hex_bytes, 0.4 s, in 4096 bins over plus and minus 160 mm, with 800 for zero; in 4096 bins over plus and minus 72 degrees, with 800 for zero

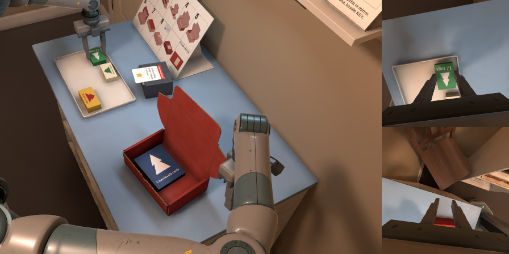R 201 937 507, 2 99 -16, -77 -8 -63, 39. L -301 1112 1255, 0 100 -1, 88 0 48, 56. Base. Camera 1900, 7 78 62, 100 -8 0

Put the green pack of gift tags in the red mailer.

800800800800800800B107B680F5FF8008008009C4800800800
